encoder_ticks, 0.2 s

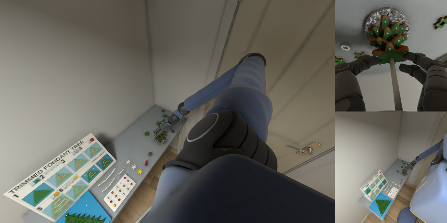R joints 33 94 -81 126 -12 -26 13, 508 -534 104, 52 10 -85, 5 99 15, 51, tips 0 -39 163, 15 39 168, -15 31 159. Torso joints 898. Base. Head -55 43. Camera 100 -79 899, 42 -60 -68, -82 -57 0
2423,3112,1131,3477,1917,1755,2200,51,0,-39,163,15,39,168,-15,31,159,898,0,0,2048,1419,2532

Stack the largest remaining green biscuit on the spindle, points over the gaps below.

2425,3119,1136,3485,1909,1755,2206,50,0,-37,162,15,39,169,-15,31,159,898,0,0,2048,1419,2532
